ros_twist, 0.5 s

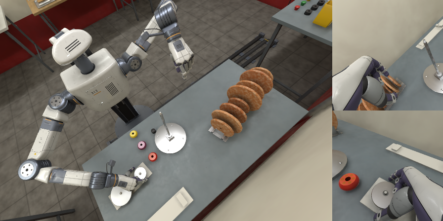R 566 -118 747, -18 50 -85, 94 34 0, 60, tips 15 -5 125, 15 98 125, 6 43 75, -9 41 66, -21 40 59. L 428 324 1125, 14 -3 -99, -97 20 -14, 28, tips 15 -17 125, 15 -77 125, 7 -44 74, -10 -40 66, -21 -39 59. Base. Camera 796 65 1634, -45 17 -87, 59 80 -15

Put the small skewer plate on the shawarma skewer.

right_twist: {linear: {x: 0.000, y: 0.000, z: 0.000}, angular: {x: 0.00, y: 0.00, z: 0.00}}
right_gripper: {position: 0.048}
right_thumb: {thumb_x: 0.000, thumb_y: 0.012, thumb_z: -0.001}
right_index: {index_x: 0.000, index_y: -0.022, index_z: 0.000}
right_middle: {middle_x: 0.000, middle_y: 0.000, middle_z: 0.000}
right_ring: {ring_x: 0.000, ring_y: 0.000, ring_z: 0.000}
right_little: {little_x: 0.000, little_y: 0.000, little_z: 0.000}
left_twist: {linear: {x: 0.000, y: 0.000, z: 0.000}, angular: {x: 0.00, y: 0.00, z: 0.00}}
left_gripper: {position: 0.028}
left_thumb: {thumb_x: 0.000, thumb_y: 0.000, thumb_z: 0.000}
left_index: {index_x: 0.000, index_y: 0.000, index_z: 0.000}
left_middle: {middle_x: 0.000, middle_y: 0.000, middle_z: 0.000}
left_ring: {ring_x: 0.000, ring_y: 0.000, ring_z: 0.000}
left_little: {little_x: 0.000, little_y: 0.000, little_z: 0.000}
cmd_vel: {linear: {x: 0.000, y: 0.000}, angular: {z: 0.000}}
